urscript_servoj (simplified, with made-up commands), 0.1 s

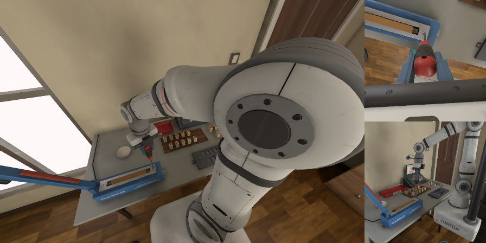R joints -29 -4 128 0 56 7, 356 165 261, 1 0 -100, 37 -93 0, 31. Torso joints 486. Base. Camera 3 123 724, 70 -24 -67, -33 -94 0
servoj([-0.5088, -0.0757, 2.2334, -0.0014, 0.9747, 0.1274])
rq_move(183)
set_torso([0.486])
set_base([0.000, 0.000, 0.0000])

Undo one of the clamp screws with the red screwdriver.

servoj([-0.5063, -0.0806, 2.2394, 0.0090, 0.9719, 0.6501])
rq_move(255)
set_base([0.000, 0.000, -0.0001])
